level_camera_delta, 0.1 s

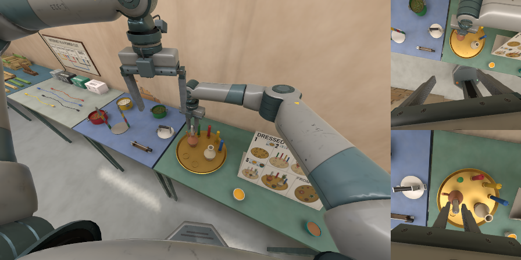R -16 572 517, 1 100 0, 90 0 -43, 35. L -107 267 332, 0 100 0, 100 0 -10, 128. Base. Camera 738, 0 75 66, 100 0 0

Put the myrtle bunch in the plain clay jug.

R500472500 L500500500500500500500 B500500500
